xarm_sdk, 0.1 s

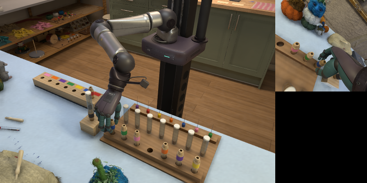R 653 181 71, 0 0 -100, 99 16 0, 31, tips 15 22 124, 24 68 126, 6 70 125, -10 40 66, -22 39 60. Base. Camera 1062 639 666, -63 -52 -58, -64 77 1
arm.set_servo_cartesian([652.6, 180.9, 71.2, -180.0, 0.1, 99.3])
arm.set_gripper_position(278)
arm.move_thumb(15.3, 22.3, 124.1)
arm.move_index(23.7, 67.6, 125.5)
arm.move_middle(6.0, 69.7, 124.9)
arm.move_ring(-9.6, 39.9, 65.9)
arm.move_little(-21.5, 39.1, 59.7)
base.move(0.0, 0.0, 0.0)

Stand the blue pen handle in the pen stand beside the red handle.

arm.set_servo_cartesian([652.4, 181.1, 70.5, -180.0, 0.1, 99.3])
arm.set_gripper_position(208)
arm.move_thumb(15.3, 25.5, 124.1)
arm.move_index(23.7, 61.6, 125.5)
arm.move_middle(6.0, 65.7, 124.9)
arm.move_ring(-9.7, 39.8, 65.5)
arm.move_little(-20.9, 39.5, 59.3)
base.move(0.1, 0.2, 0.0)
